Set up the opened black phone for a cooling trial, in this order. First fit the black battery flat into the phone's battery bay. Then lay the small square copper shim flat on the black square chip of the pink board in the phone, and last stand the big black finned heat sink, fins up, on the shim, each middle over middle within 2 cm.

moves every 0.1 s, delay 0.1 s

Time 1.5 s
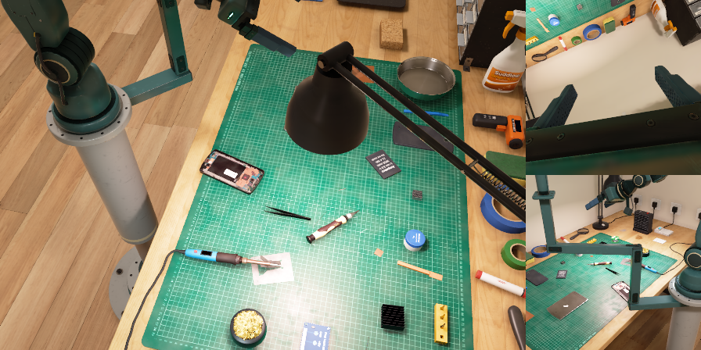C553 R514620421583556499516479596110

hold
R502502500502501501500
R504506500504502501500
R509514501509506503500
R514522502514509505500
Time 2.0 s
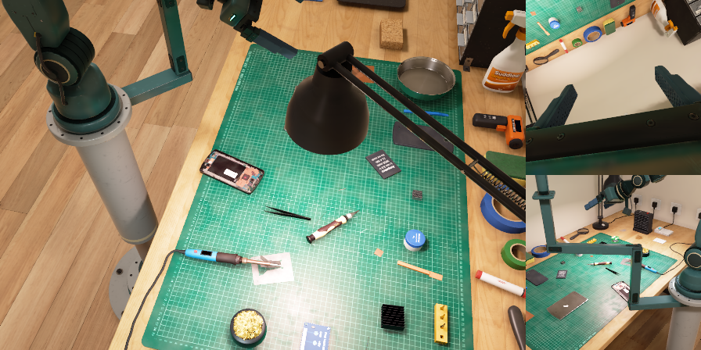C553 R515622421582557499519474595110

R520532503520514507500
R525540502525518509500
R529546503528521510500
R530548504529523511500
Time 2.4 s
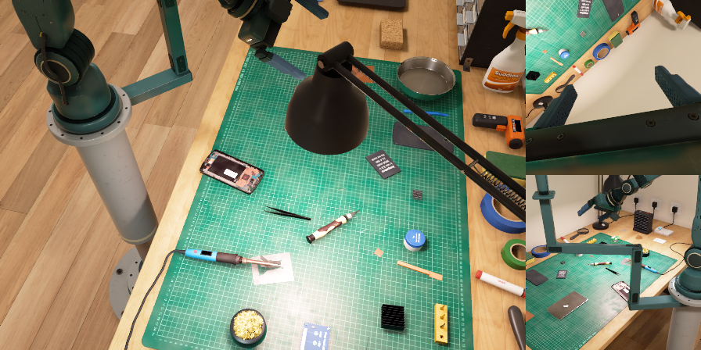C553 R525637422575566501543450575110

R530548504529524511500
R531548503528526512500
R530548503527526512500
R530548504526527513500
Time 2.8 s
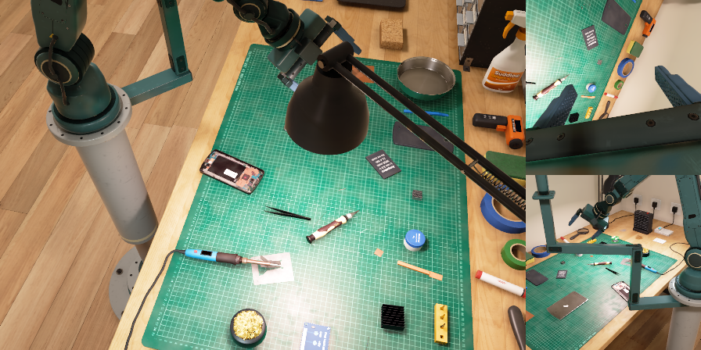C553 R537656424565576505571438533110

R530548504525528513500
R530547504523529513500
R530547504522529513500
R530547503521530513500
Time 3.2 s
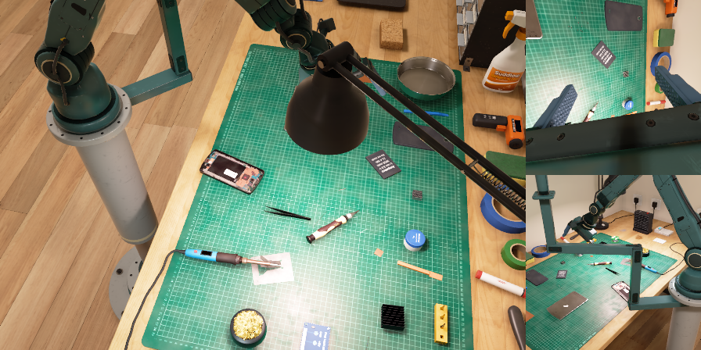C553 R548674425553584508584448484110

R530548503521531514500
R530548503520532514500
R529546503518531514500
R529546503516532514500
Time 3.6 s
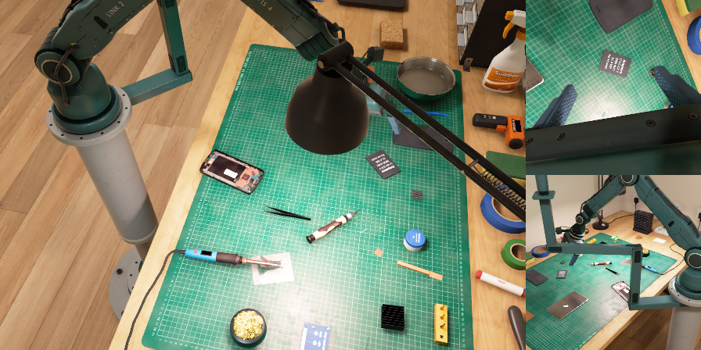C553 R560693426541591512575474439110

R526541504514529513500
R522535503511525511500
R517526502508518509500
R511517501505512506500
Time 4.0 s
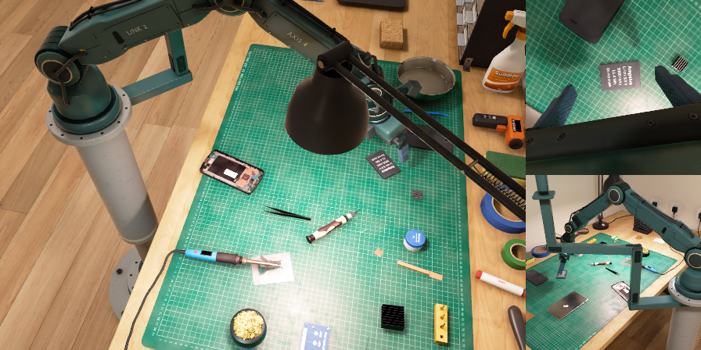C553 R569707427530594514552496415110

R506509501503507503500
hold
hold
hold
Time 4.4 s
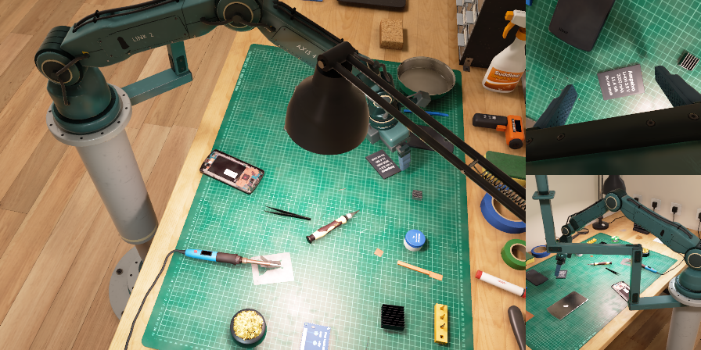C553 R571710428528595515547500412110

R500504498500500500480
R500509496
R499516494500499500500
R499519494
R499517496
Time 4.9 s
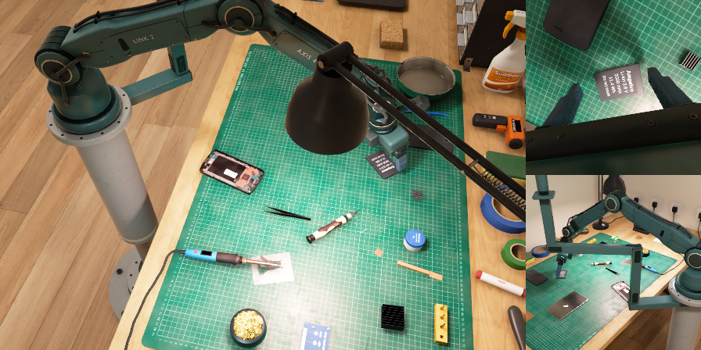C553 R570714426528595515547500412090

R500512499
R501506500
R500506500
R500504500
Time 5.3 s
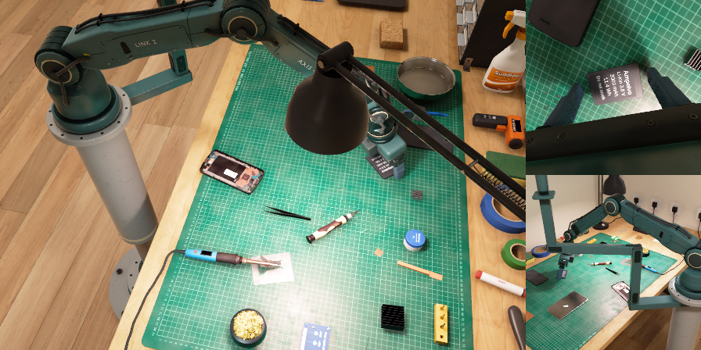C553 R570718425528595515547500412090

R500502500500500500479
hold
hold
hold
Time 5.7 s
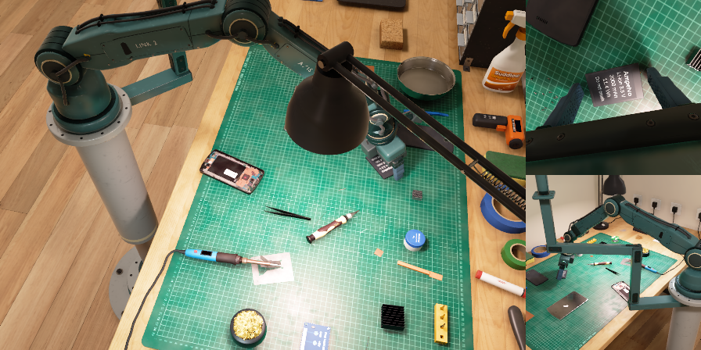C553 R570719425528595515547500412080

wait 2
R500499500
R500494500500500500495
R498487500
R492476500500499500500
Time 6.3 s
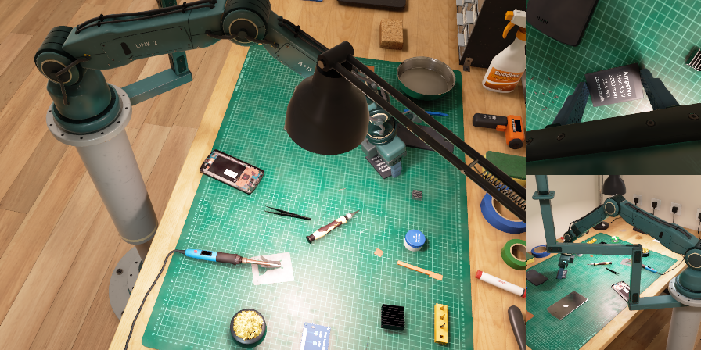C553 R570718425528595515547500412073

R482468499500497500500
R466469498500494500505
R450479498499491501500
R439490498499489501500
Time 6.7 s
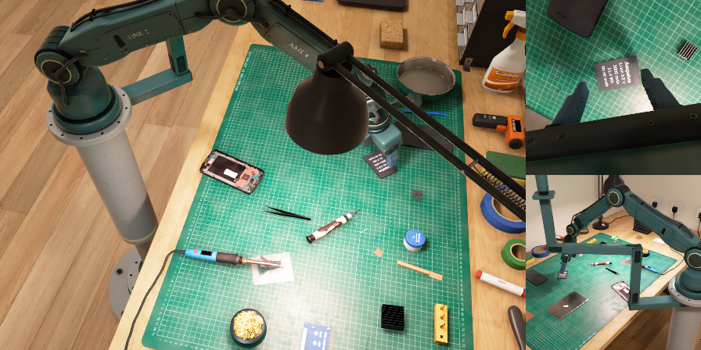C553 R561707425528595517552500415069

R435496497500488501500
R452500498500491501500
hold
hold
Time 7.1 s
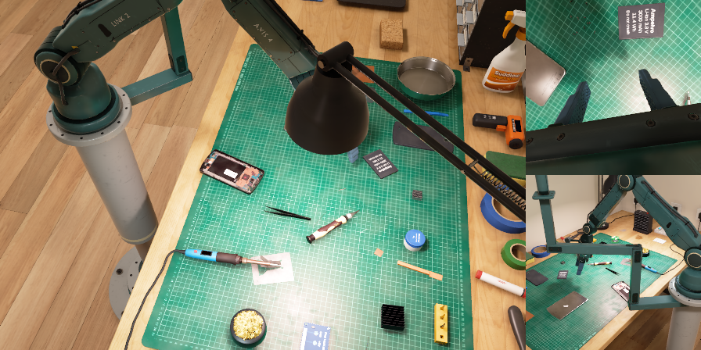C553 R540705424525595520563499422069

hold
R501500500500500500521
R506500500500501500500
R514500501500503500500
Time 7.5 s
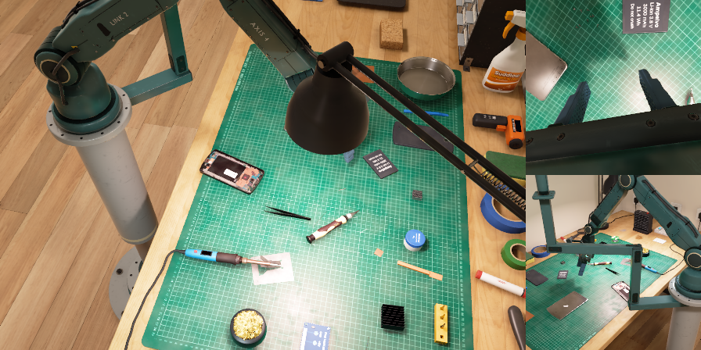C553 R540705424525595519563499422069

R527501502500505500500
R540503502500508500500
R552507502501510500500
R555512503501510499500
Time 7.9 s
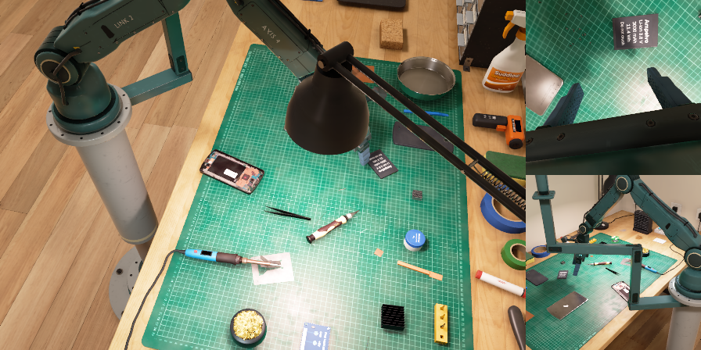C553 R552706425526595517557500418090

R546521502500509499500
R531527502500506499500
R515526501
R505519500
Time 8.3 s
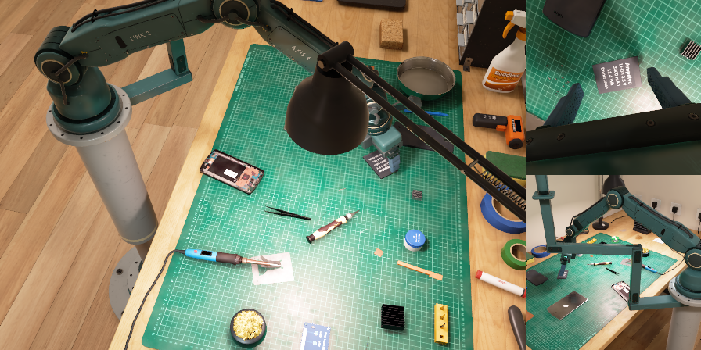C553 R568714426528595515548500412090

R501512500
R500508500
R500504500
R500502500500500500477
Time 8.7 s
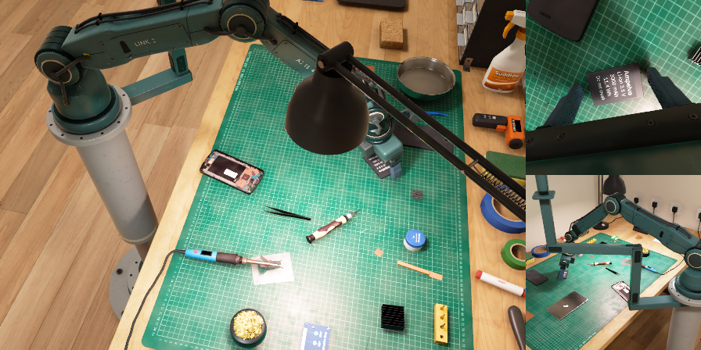C553 R569719426529595515548500412090

hold
hold
hold
hold
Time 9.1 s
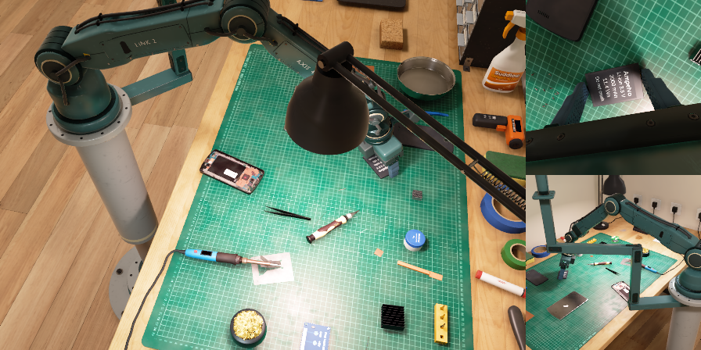C553 R569719426528595515548500412073

hold
R500499500
R500494500
R498487500
R492476499500499500500
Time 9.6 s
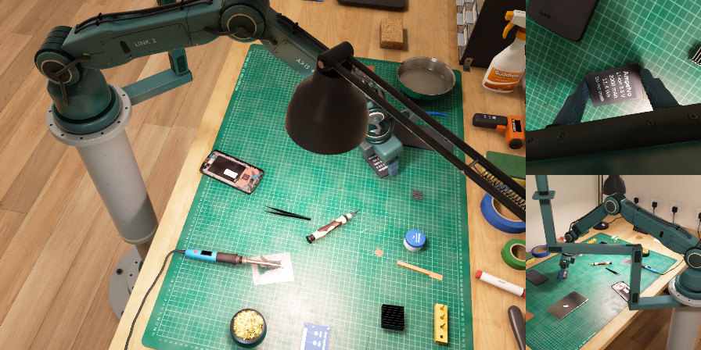C553 R569717426528595515548500412073

R483468499500497500500
R468470498500494500500
R452478498499491501500
R440489497499489501500
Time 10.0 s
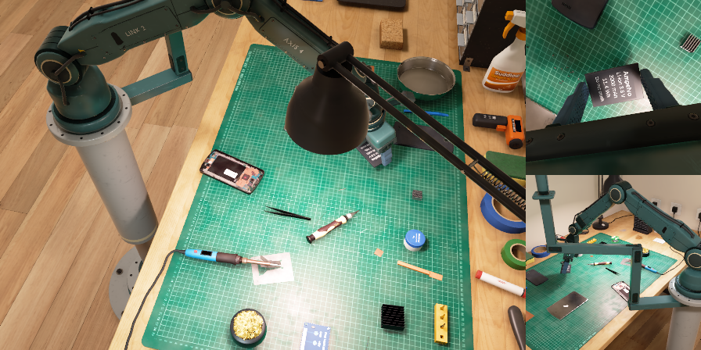C553 R557706425527595517554499416073

R435495497500488501500
R431500497500488501500
R432500498500488501500
R432500497500488501500
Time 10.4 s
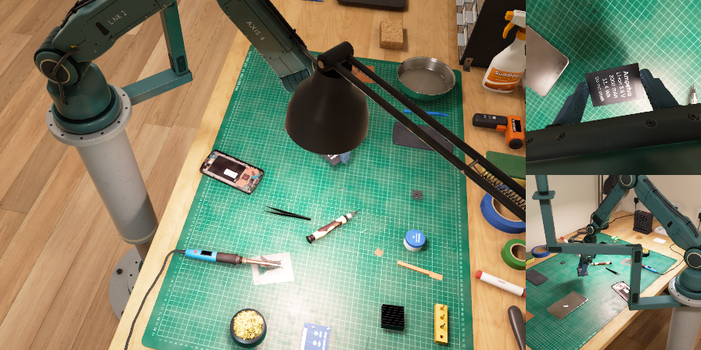C553 R531705424524595520566499425073

R432500497500487501500
R432501497500487501500
R433501497500488501500
R433501497501488500500
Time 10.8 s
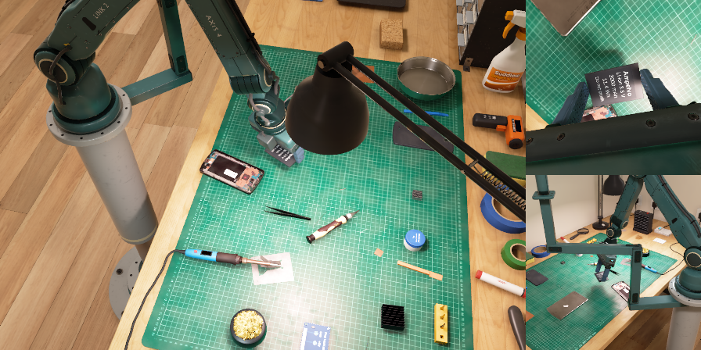C553 R505705423520595524578500437073

R434501497501488500500
R441504498501489500500
R452508498500491500500
R469511499
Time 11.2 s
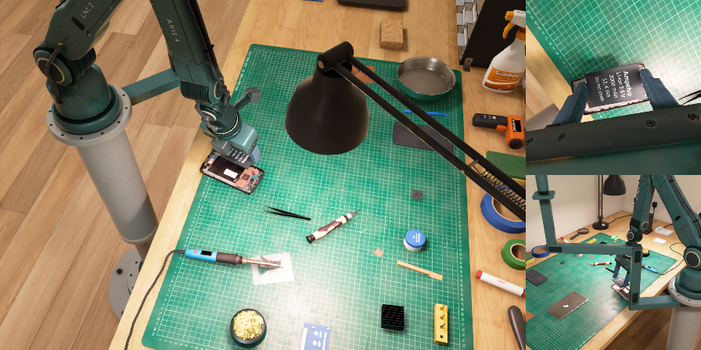C553 R482707423517595528586499449073

R483512499500497501500
R494508500
hold
R500500500
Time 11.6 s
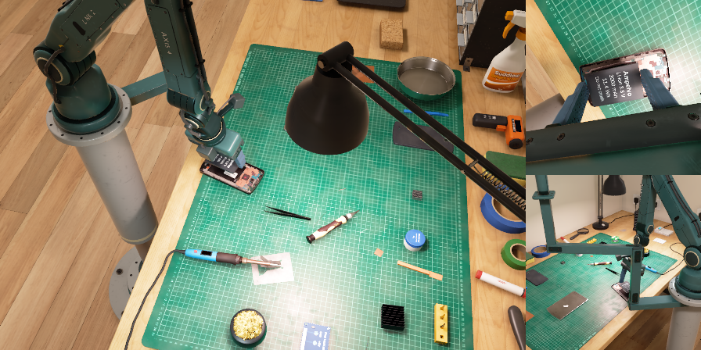C553 R478710423515595528588500452073

hold
hold
R501504499498500501500
R501509498495500502500
R501515498495500503500
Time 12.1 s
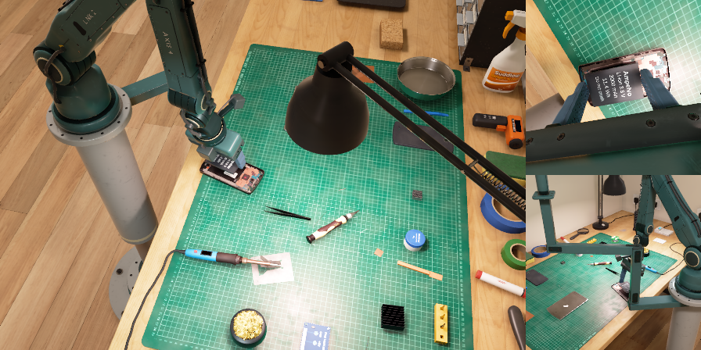C553 R478712422514596526588500452073

R500517499496500502500
R500515499
R500509500
R500504500
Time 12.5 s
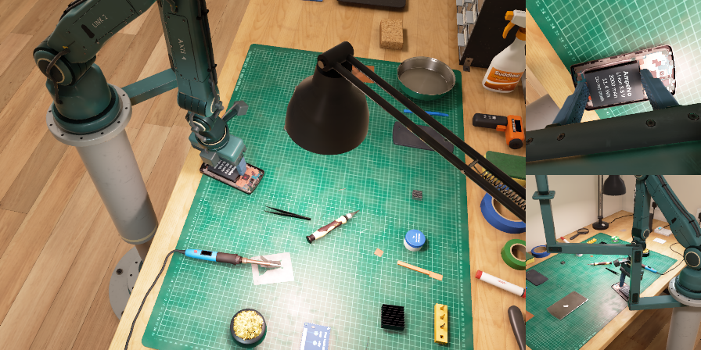C553 R478717422512597522588500452073

R500501501
R500500502
R499500502
hold
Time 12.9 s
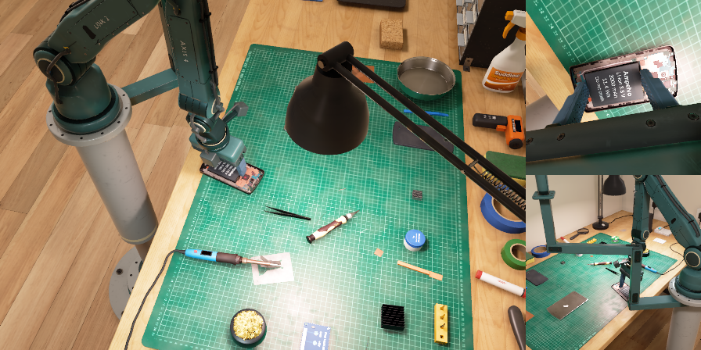C553 R478718422512597522588500452073

hold
hold
R500500501
R501500501500500500510
R501500501500500500505
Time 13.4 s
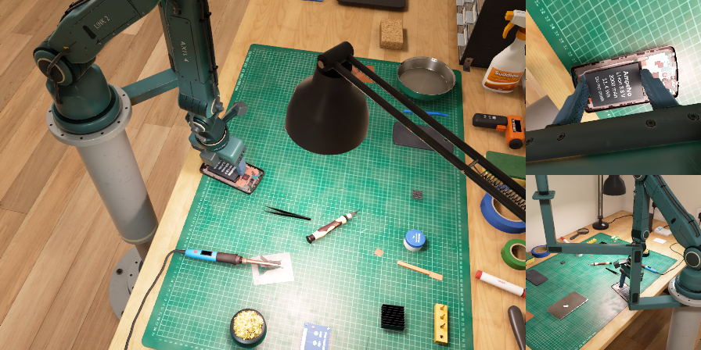C553 R477718423512597522588500452073

hold
hold
hold
hold
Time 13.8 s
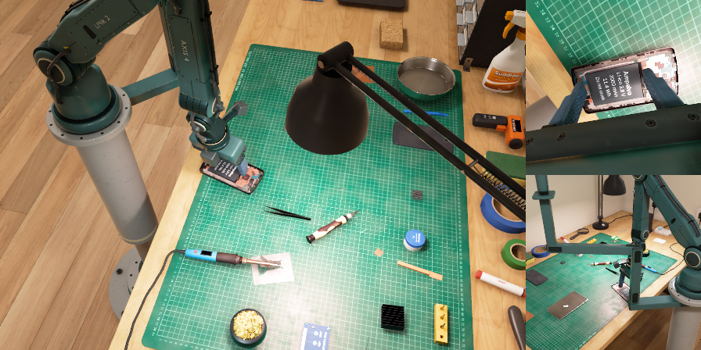C553 R478718423512597522588500452078

R500499500
R500493500
R501485499500501500460
R508475496499506501460
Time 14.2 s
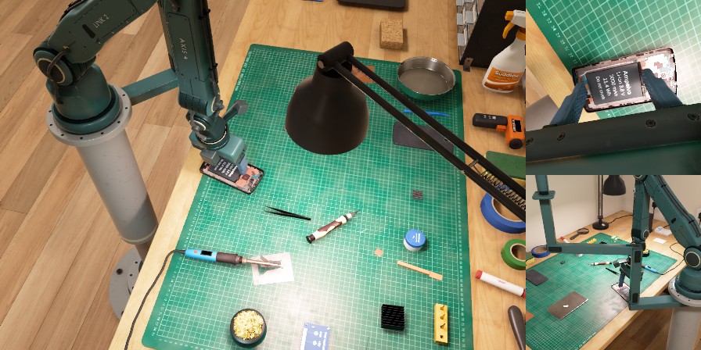C553 R478715423513597522587500452057

R518471491498512501475
R533476485498521500500
R545486479498528500500
R554494476498534499500
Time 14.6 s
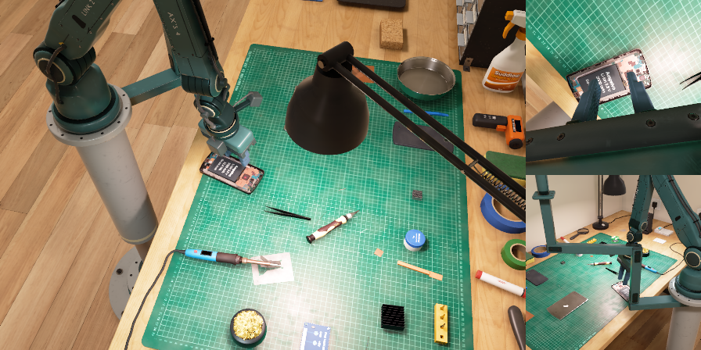C553 R489706417517597516573499431032

R558498474497537498500
R560500473498538497500
R560500472499538496500
R561500470500538495500
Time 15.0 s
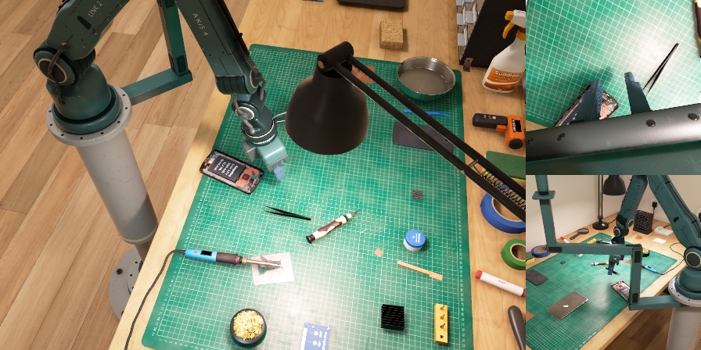C553 R512706407525597503531495405032

R562501468501538494500
R564503465501536492500
R564504462501535492500
R563506460501532492500
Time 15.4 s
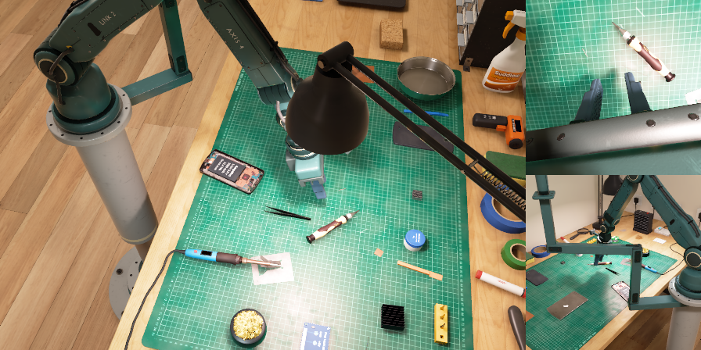C553 R536707393531594491482496402032

R559507459501528493500
R551508461500522494500
R542508466500517496500
R528507475500511498500
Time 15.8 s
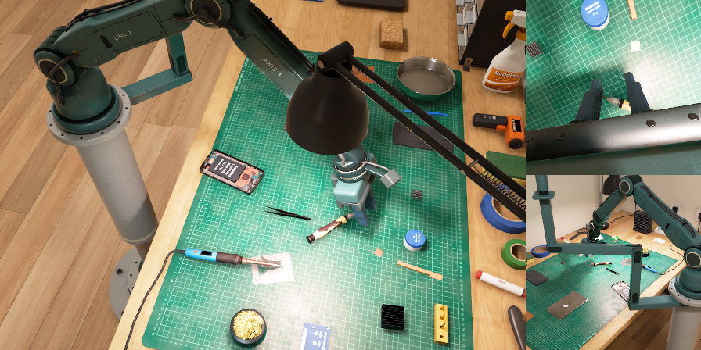C553 R556709378534592481452500412032

R518505483500507499500
R508502491
hold
hold
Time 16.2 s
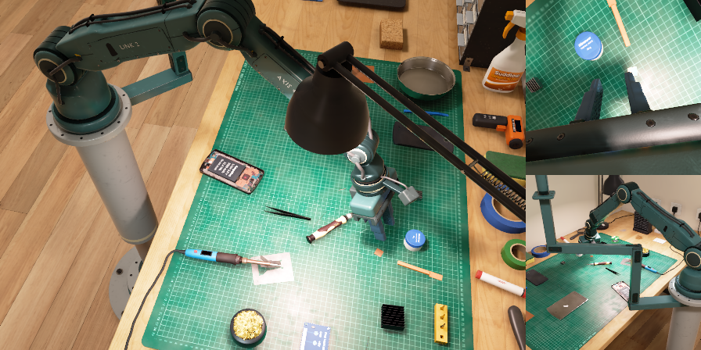C553 R561711373533592479446500416032

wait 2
R500503495
R499507489500501500500
R497513481500502500500
R497517478500502500500
